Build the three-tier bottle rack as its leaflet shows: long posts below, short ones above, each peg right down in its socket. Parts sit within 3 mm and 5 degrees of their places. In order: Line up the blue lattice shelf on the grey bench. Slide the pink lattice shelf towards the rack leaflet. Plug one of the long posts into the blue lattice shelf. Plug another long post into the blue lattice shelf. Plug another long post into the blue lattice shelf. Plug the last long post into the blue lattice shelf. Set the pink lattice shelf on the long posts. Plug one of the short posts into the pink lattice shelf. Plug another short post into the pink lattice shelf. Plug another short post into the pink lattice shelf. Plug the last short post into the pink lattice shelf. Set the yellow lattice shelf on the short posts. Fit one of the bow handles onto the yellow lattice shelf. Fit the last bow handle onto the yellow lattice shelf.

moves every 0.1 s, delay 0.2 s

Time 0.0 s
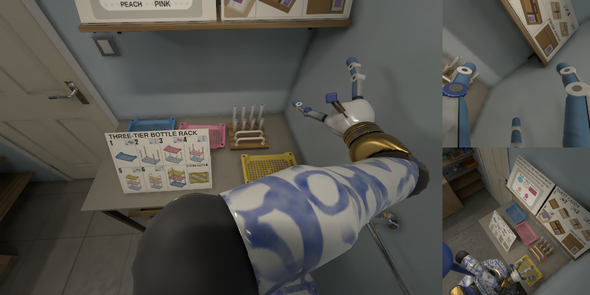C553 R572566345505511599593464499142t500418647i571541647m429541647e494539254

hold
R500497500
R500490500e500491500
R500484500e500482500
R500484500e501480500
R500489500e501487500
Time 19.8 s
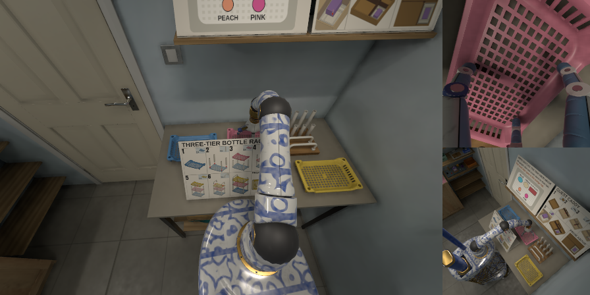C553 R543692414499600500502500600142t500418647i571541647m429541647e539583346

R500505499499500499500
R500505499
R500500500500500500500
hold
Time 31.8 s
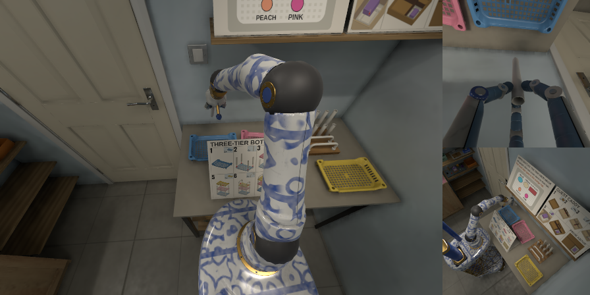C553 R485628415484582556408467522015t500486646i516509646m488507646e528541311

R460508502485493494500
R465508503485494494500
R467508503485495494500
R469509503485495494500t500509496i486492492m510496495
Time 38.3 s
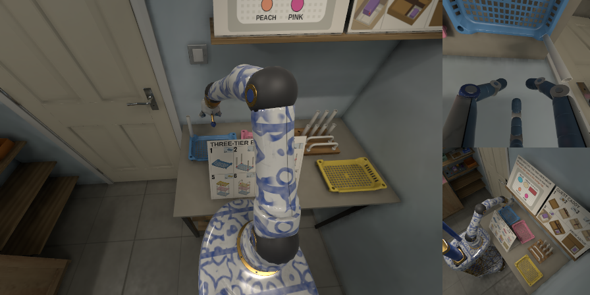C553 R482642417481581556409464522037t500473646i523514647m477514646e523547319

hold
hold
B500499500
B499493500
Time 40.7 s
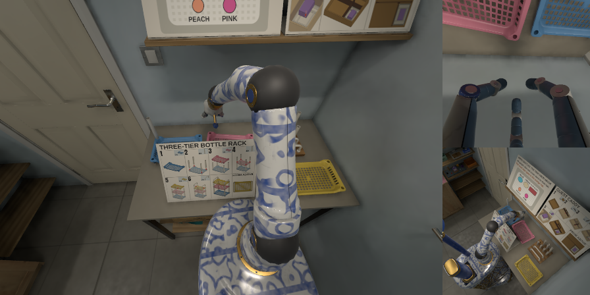C553 R484642417482579558410463523037t500473646i523514647m477514646e523546318

R535493501501506500500
R543492501501508501500
R547492502501509501500
R550492502500509500500
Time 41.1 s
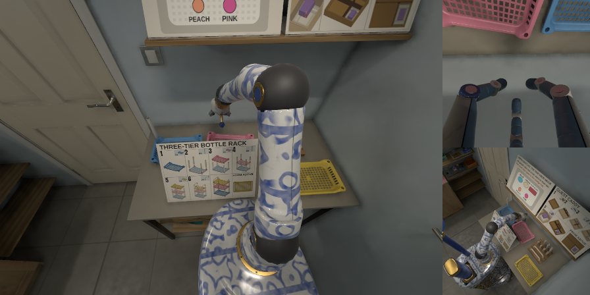C553 R496640417486578560412462529037t500473646i523514647m477514646e526544316

R550494502500509500500
R550496502501510500500
R549497502501510499500
R549498502500510499500
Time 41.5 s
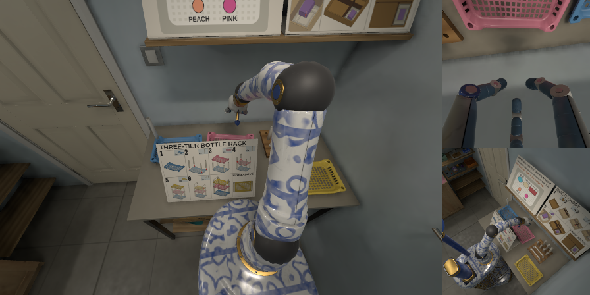C553 R518637418494578563417461540037t500473646i523514647m477514646e533542312

R551499502499510500500
R551500502498510500500
R550501503496510501500
R550502503494509501500
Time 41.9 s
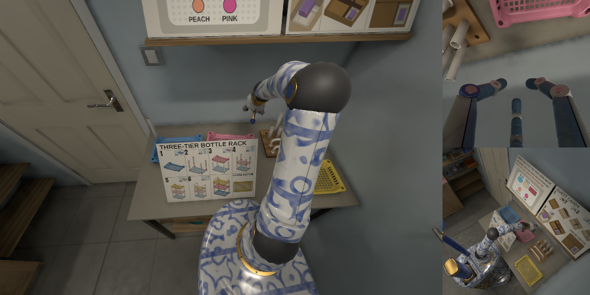C553 R541636419503578562424461552037t500473646i523514647m477514646e539542311

R549503503490509502500
R546504503487509503500
R544505504486508503500
R540506505485507503500
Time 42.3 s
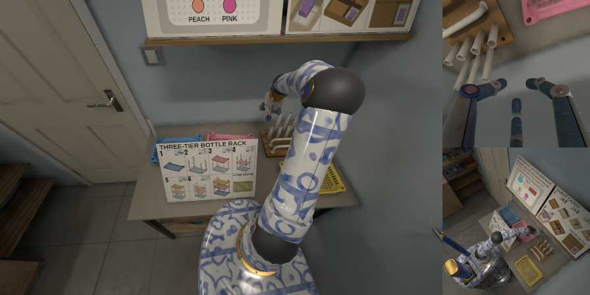C553 R563637421509585552434467567037t500473646i523514647m477514646e549545314

R534508508485506503500
R528512511486504503500
R517514512489502503500
R508513511492501502500
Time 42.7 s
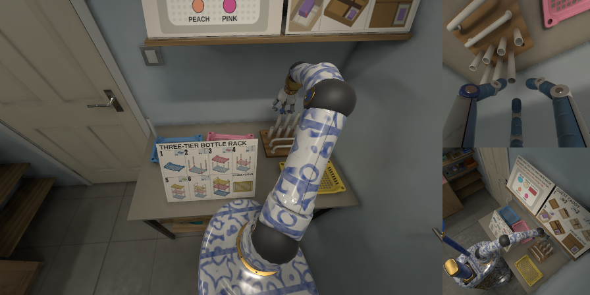C553 R579641423509595530442480579037t500473646i523514647m477514646e558557325

R503507507496500501500
R500502503
hold
hold
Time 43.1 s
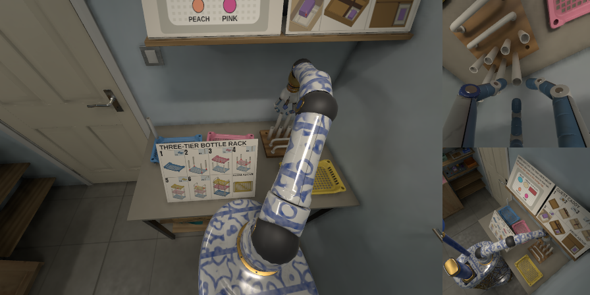C553 R583646426506598520443487581037t500473646i523514647m477514646e561571334

R500506500
R500513500
R499517500
R498517500t500502500i497498499m501499500
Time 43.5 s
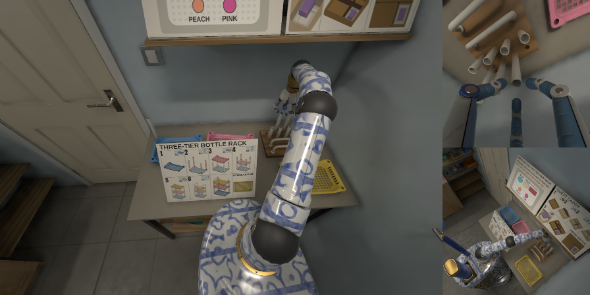C553 R583648426506598520443487581037t500473646i523514647m477514646e561571335

R498515500t500505500i495497499m503498500
R499513500i496497500
R499508500t500505500i497497500m503498500
Rt500505500i497498500m503498500
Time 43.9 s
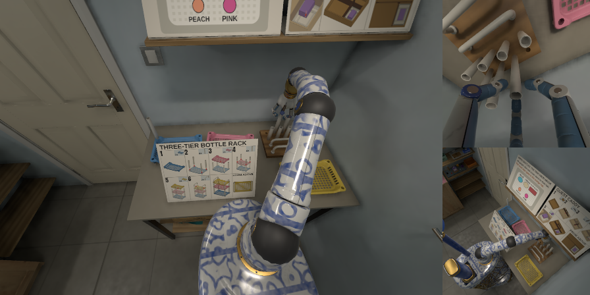C553 R582655426506598520443487581031t500476646i520512646m479513646e561573336

R500500500t500505500i496498500m503498500
Rt500505500i496498500m503498500
Rt500505500i496498500m503498500
Rt500499500i501500500m503498500
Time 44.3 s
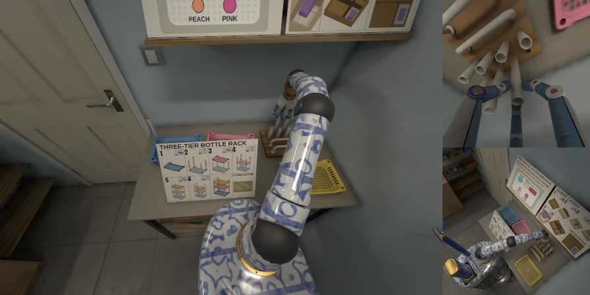C553 R582657426506598520443487581022t500482646i516510646m482510646e561573336

Rt500499500i501500500m503498501
Rm504498501
Rm504497500
Ri499499499m502499499
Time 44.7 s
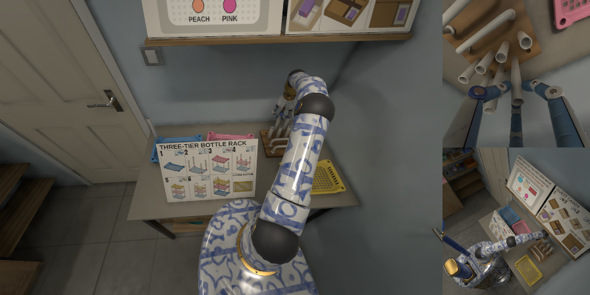C553 R582656426506598520443487581019t500483647i516510647m485509647e561573336

Rt500505498i494496497m506497496
Rt500508496i490494495m509495494
Rt500510495i488493494m511494494
Rt500509496
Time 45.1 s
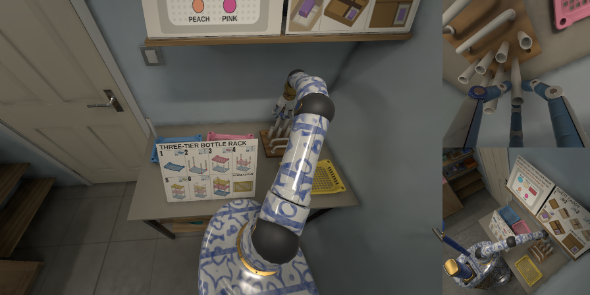C553 R582657426506598520443487581016t500483647i516509646m488507646e561573336

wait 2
R500490500
R500479499
R498470493504500498500
R495465486509500497500
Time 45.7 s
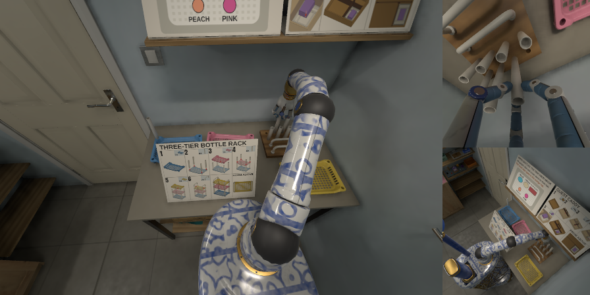C553 R582655426506598520443487581015t500484646i515509646m489507646e561573336

R493459478512500496500t500509496i487493494m510494495
R491457474514500496500
R486459473514499496500t500510495i486492493m511493494
R478464475513497496500t500509496i488493494m510494495
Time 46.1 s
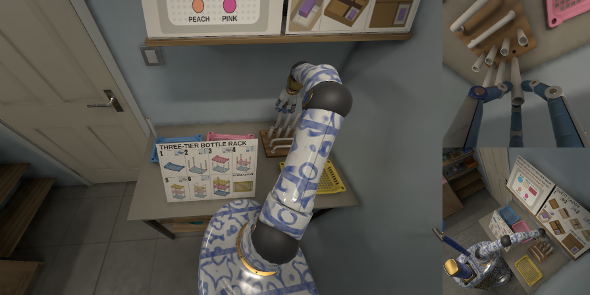C553 R580640421510594532443480579015t500484646i515509646m489507646e558557324

R465477485510494497500i489493494m509495495
R454490495508492498500t500510495i487492493m511494494
R450497501506491499500t500509496i489493494m509495495
R449499502505490499500
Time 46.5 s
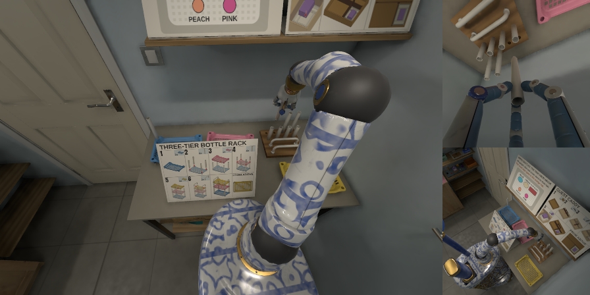C553 R570624412513585551437467571015t500484646i515509646m488506646e549540305

R448500502504489499500
R448502503503489500500
R449504503502490500500
R449504503502490500500
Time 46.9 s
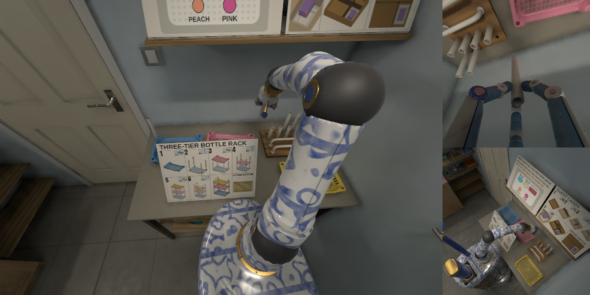C553 R547623413507580560427463558015t500484646i515509646m488506646e542537301

R448505503501490500500
R449506503500490500500
R450506503499490500500
R449506503497489500500
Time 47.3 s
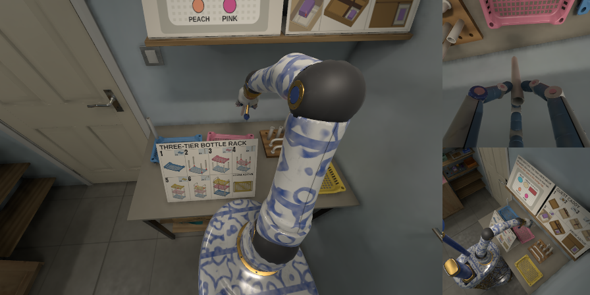C553 R524625414498579562419462545015t500484646i515509646m488506646e536537303

R448507504494490499500
R449507504491490498500
R451508504488491497500e491519530
R455508504486492496500i488492493m510495495
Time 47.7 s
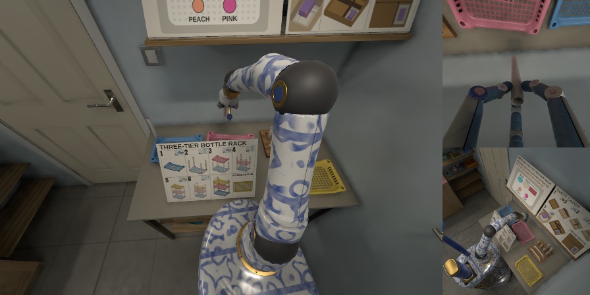C553 R501628415490582557413465534015t500484646i515509646m488506646e531540310

R460508505485493496500i489493494m509496496
R463508504485493496500
R465508504485494496500
R468509503486495495500m509495495
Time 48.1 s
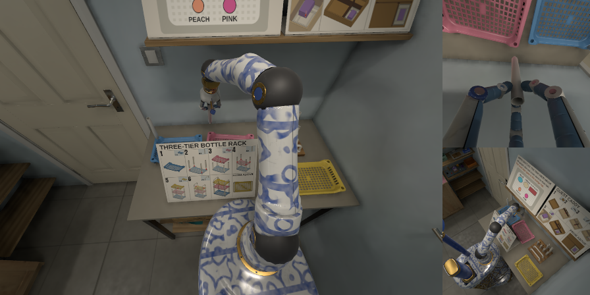C553 R481632416489592537407477529015t500484646i515509646m488507646e526551324

R475516502489496496500t500510495i487492493m511494494
R484522502493497498500t500511495i485491492m512493493
R493523502t500510496i487492493m510494495
R498521500499500500500t500509496i489493494m509495496
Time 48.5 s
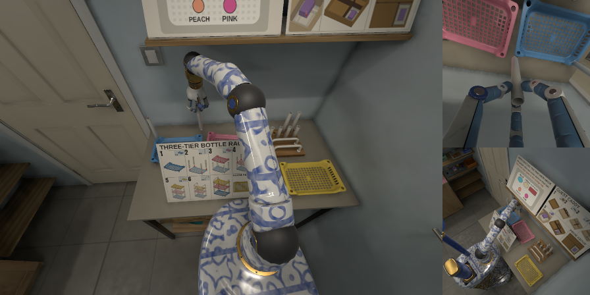C553 R467638417494598516404490525015t500484646i515509646m488507646e514568337

R501512500500500500500
hold
hold
hold
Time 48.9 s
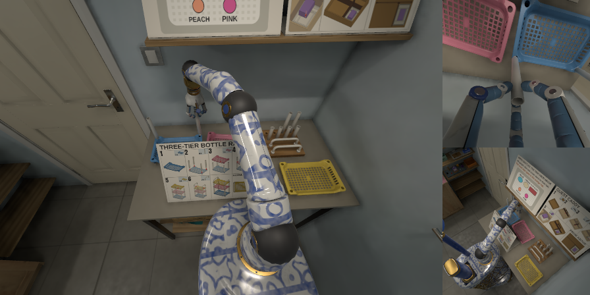C553 R465647417494599513403491524015t500485646i515509646m488507646e512574340

hold
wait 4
R501500499501500501500
R501501497502500502500
R500501497503500502500
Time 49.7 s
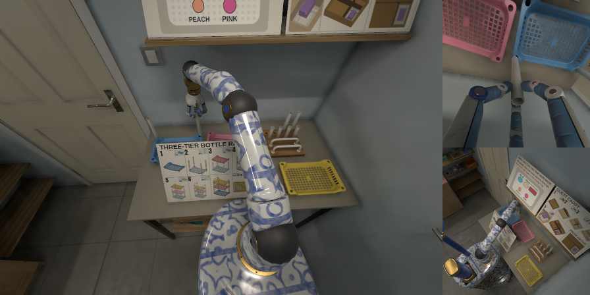C553 R466647417494599513403491524015t500485646i515509646m488507646e512573339

R500501497503500502500
hold
hold
hold
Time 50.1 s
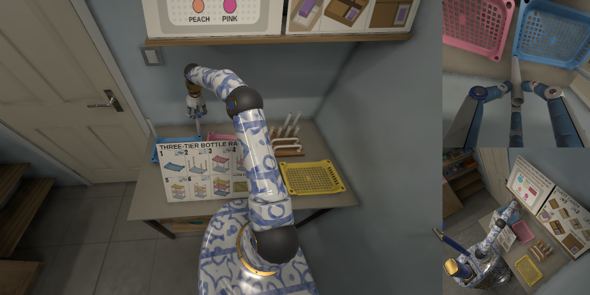C553 R466647416491598517404487523015t500484646i515509646m488507646e514569338

hold
R499501500
R498504501
R498505501
R499505501
